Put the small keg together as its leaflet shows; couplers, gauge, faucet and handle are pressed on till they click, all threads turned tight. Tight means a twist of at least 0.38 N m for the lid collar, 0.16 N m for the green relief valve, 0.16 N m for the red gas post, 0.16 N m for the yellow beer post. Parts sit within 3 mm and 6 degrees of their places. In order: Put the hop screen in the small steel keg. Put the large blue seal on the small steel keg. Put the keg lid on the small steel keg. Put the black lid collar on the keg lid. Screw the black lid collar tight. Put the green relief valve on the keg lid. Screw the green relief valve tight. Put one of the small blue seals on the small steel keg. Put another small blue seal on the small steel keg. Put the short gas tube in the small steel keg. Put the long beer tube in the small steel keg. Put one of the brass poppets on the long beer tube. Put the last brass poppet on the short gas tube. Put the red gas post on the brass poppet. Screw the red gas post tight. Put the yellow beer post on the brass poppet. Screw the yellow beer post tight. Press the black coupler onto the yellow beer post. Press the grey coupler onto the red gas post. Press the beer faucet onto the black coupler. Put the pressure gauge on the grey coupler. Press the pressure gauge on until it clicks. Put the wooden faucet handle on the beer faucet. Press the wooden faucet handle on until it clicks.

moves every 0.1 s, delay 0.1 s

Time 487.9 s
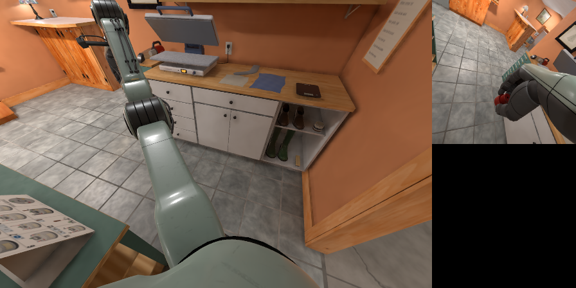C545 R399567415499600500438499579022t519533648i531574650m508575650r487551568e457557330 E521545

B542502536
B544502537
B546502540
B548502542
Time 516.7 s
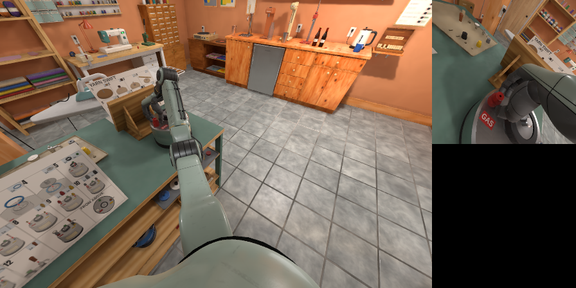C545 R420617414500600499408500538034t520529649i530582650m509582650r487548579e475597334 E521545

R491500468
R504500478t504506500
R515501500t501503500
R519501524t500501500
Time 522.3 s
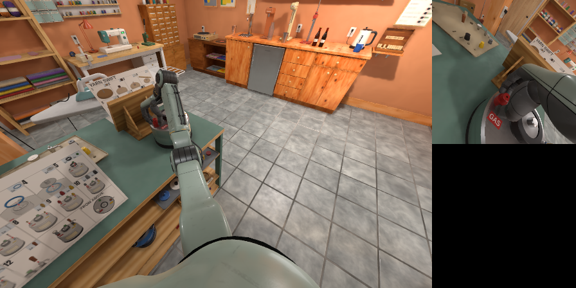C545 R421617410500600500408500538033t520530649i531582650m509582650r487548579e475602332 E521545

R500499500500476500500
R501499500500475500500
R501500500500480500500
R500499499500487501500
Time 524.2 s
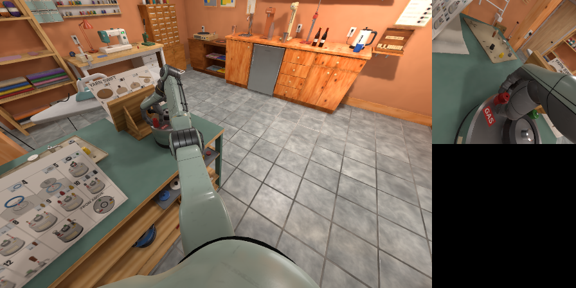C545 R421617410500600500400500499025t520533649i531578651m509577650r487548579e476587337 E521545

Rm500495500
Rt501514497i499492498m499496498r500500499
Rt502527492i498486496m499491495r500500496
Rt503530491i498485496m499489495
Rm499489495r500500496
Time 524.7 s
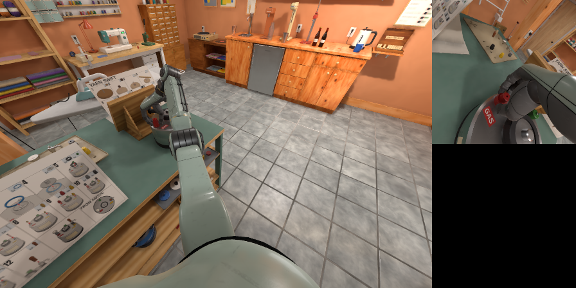C545 R421617410500600500400500499021t520535648i531576650m508574649r487548577e476587337 E521545

Ri498485495r500500497
Rr500500497
Rr500501497
R500499500500504499500t503528490i497484495m500488495r500501497
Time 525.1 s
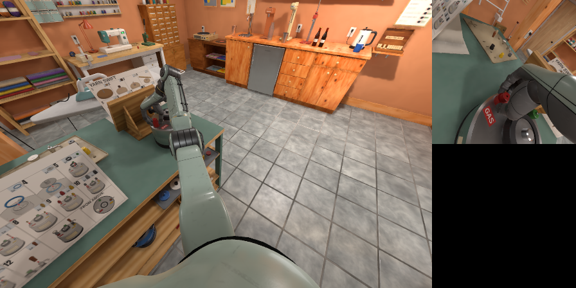C545 R421617410500600500400500499021t520535648i531576650m507574649r487548573e476587337 E521545

R500499500500512499500t503529490r500501497
R500500500500519500500t503530489i497483494m500487494r500501497
R500500501500522500500t505533487i497482493m500486493
R500500501500522500500t506537485i497480493m499484492r500501498
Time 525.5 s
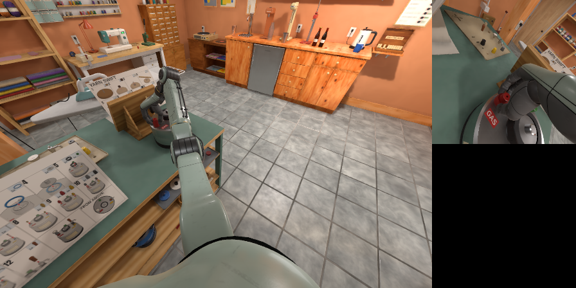C545 R421617410500600500402500520020t517535648i531575650m508574649r487550569e476595336 E521545

R500499501501520500500t508538484m499483492r499502499
R500499502501518500500
R500499502500517500500t511538484
R500499502500517500500
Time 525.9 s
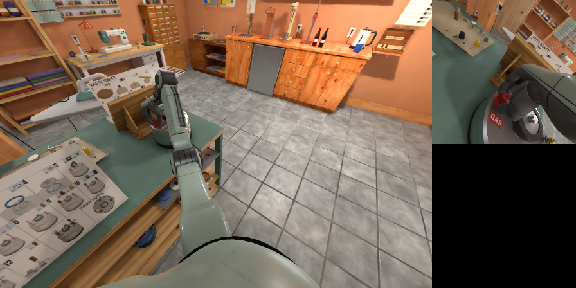C545 R421617410500600500412500547019t514536648i532574650m508574649r486552567e475605332 E521545

R500499502500516500500
R500499502501514499500
R500499502501513499500t514537485
R500499502500511500500
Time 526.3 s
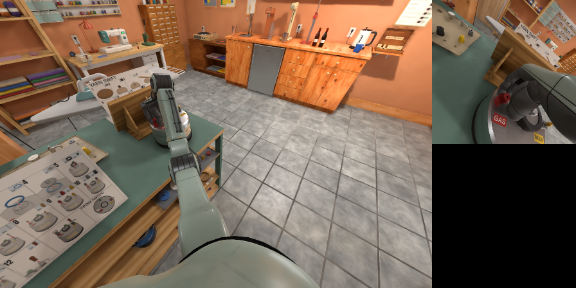C545 R421617410500600500424500565019t513536648i533573650m508574649r486552567e473609329 E521545

R500499502500507500500t516538484i495481493
hold
hold
R500499502500508499500t517538484i495481492
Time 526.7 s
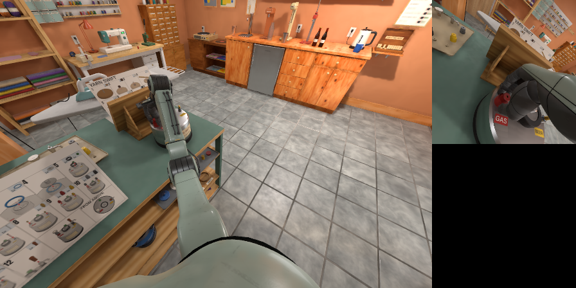C545 R421617410500600500429500571019t513536648i533574650m508574649r486552567e472611328 E521545

R500499502500513499500
R500499502500510500500
Rt517538483i495478491m499486493
hold
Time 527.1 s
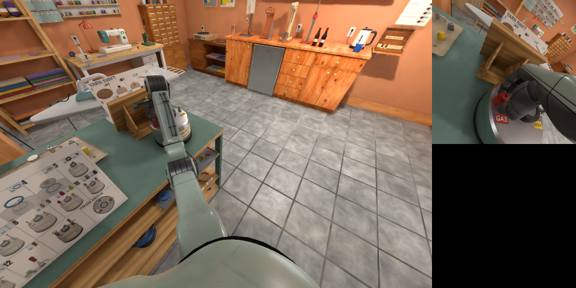C545 R421617410500600500439500579018t515536648i532575650m508571648r486552567e470612326 E521545

hold
R498499500500507500500
R498499500500513500500t517539483m500488494
R498499500501510499500
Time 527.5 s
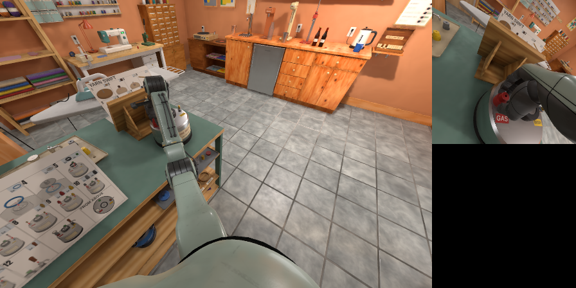C545 R422617410499600500444500583017t516536648i531576650m507569647r486552567e470612326 E521545

Rt518539483m500491496
R496499499500501500500i496476491m500495498
hold
R499500500
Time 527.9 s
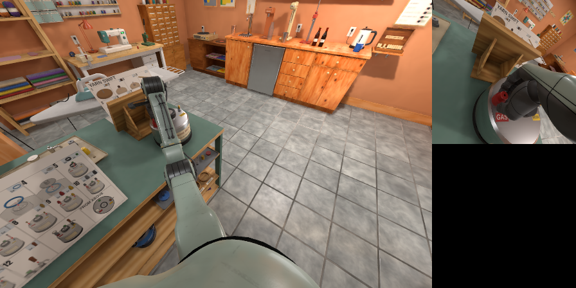C545 R422617411500600500449500586015t518537648i529576650m508565645r486552567e468613325 E521545

Rm500498500
hold
Rt514537483i498474490m500499500
R499500500500500500500
hold
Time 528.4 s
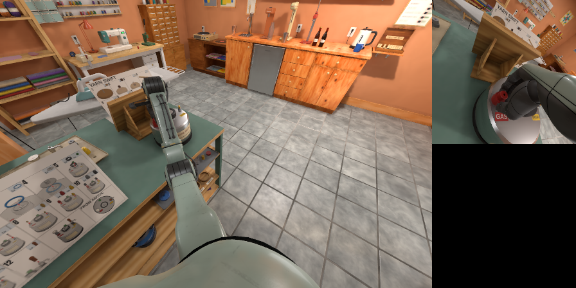C545 R423617411500600500449499586014t519538648i529577650m508564646r486552567e469613325 E521545

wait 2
R498500500t512534486m500501500
Rt506517495i498487496m500501500
Rt500500499i500500501m500499500
Rt500499500i500501500m500501500
hold
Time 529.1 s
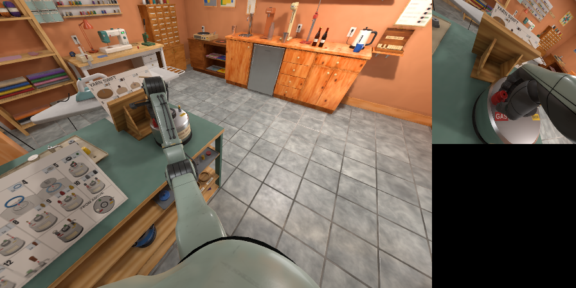C545 R423617411499600501449499586015t519537648i530579651m508564646r486552567e469614325 E521545

Rt501500500i500501499m500502500
Ri500502500m500502501
Rt502497500i500505500m500507501r500499501
Rt502494500m500513502r500498505
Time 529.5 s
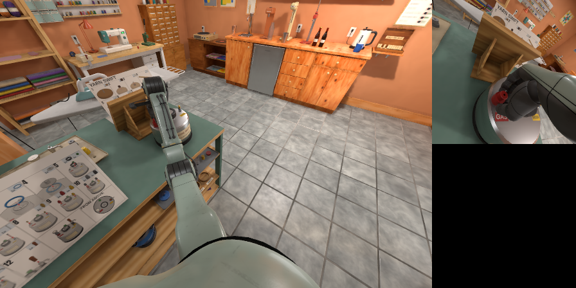C545 R423617411500600501449499586020t519535648i530581651m508566646r486552567e469613325 E521545

Rt501494501i500502500m500512503r501497508
Rt500497501i500499500m500509503r501497508
Rt499500500r500499506
Ri501499499r500500504
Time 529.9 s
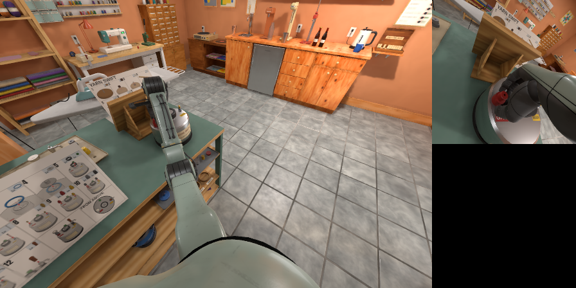C545 R423617411500600500449499586034t520529649i530583651m508580649r487548576e469613325 E521545

hold
Rm501501500
Rr500500501
R498500499500489500500m500501500
R495500498499472499500
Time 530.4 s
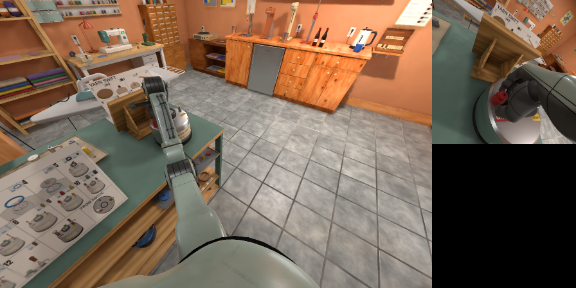C545 R423617411500600500449499586033t519530648i531583650m508582650r487549579e469613325 E521545

R496499499499462500500
R499499500500460501500
R500499493500469501500
R499499481500485501500
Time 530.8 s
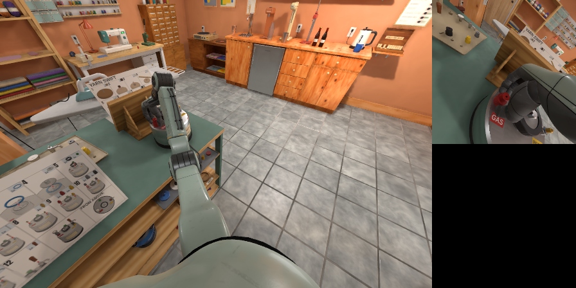C545 R421617410501600500413501550034t519530648i531583650m508582650r487549580e474606331 E521545

R503500490
R511500516
R514500533m500496499
R502500526
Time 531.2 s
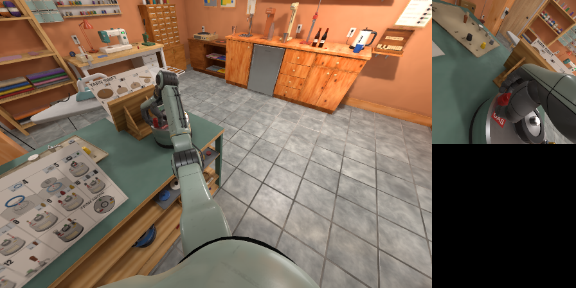C545 R423617409500600501407500538035t519530648i531583650m508584650r487549580e476604333 E521545

R489500509i499497500m500499500
R482499486
R483499469m500501500
R493500470
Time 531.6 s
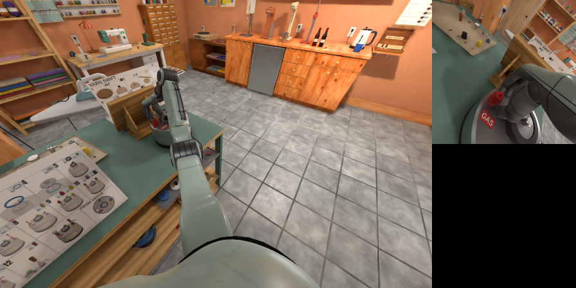C545 R420617413500600500408500538034t518529648i531582650m508582650r487549580e475599334 E521545

R506500481t504506500
R516500503t502502500
R519500526t500501500
R515500532
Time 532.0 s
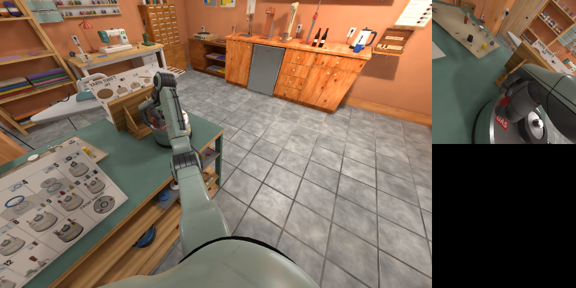C545 R421617406500600501407499538034t520530648i531582650m508585650r487549580e475607331 E521545

R501500511m500498500
R490499491
R491499489i500497499
Ri500499500
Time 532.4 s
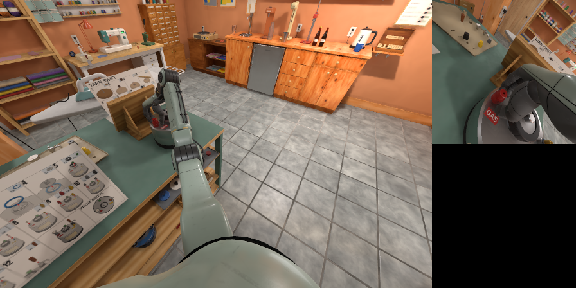C545 R422617411500600500408500538033t519531648i531583650m508583650r487549580e475602333 E521545

R500500501
hold
hold
hold
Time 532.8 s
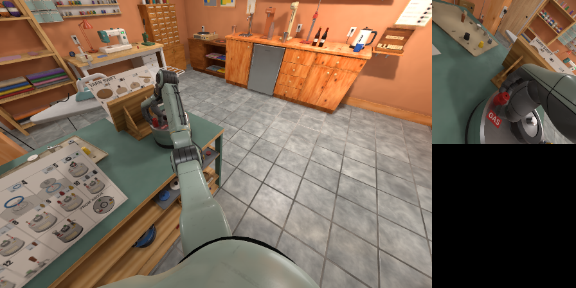C545 R421617410500600500408500538033t519531648i531582650m508582650r487549580e475603332 E521545

hold
R500499499
R499499499
hold
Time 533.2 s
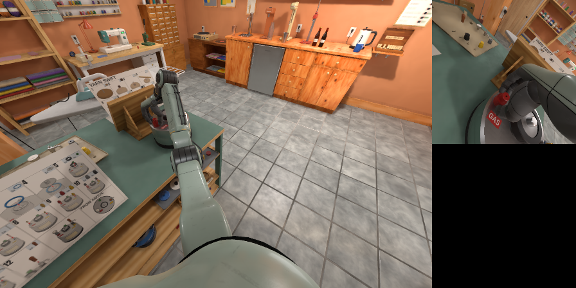C545 R421617410500600500408500538033t519531648i531582650m508582650r487549580e475603332 E521545

R500500500
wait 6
R501500500
hold
hold
hold
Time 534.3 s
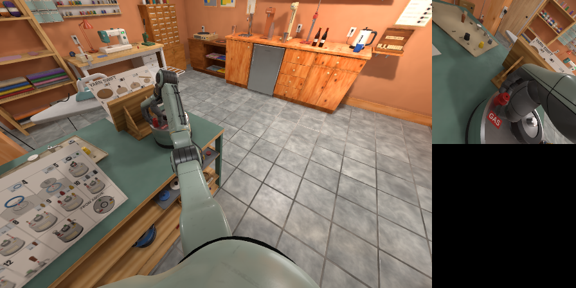C545 R421617410500600500408500538033t519531648i531582650m508582650r487549580e475603332 E521545

R500500500
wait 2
R499500500500492500500
R499499500500485500500
R499499500500483500500
R500500499500483500500
